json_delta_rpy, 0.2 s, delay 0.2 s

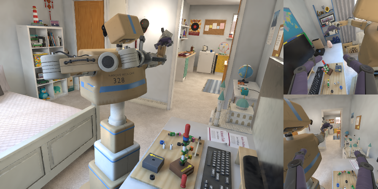R 334 -59 1355, -42 90 -7, 91 41 -10, 126, tips 0 -74 146, 0 74 147. L 159 246 1383, 54 -79 -28, -84 -48 -27, 57, tips 0 42 146, 0 -31 147. Base. Camera 939 -695 1464, -67 66 -33, 69 72 5

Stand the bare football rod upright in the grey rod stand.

{"left": {"position": {"x": 7.0, "y": 1.7, "z": 6.1}, "rotation": {"roll": -3.7, "pitch": 3.4, "yaw": -0.1}, "grip": 0.24, "thumb": {"thumb_x": 0.0, "thumb_y": -7.5, "thumb_z": 0.0}, "index": {"index_x": 0.0, "index_y": 3.4, "index_z": 0.0}}}
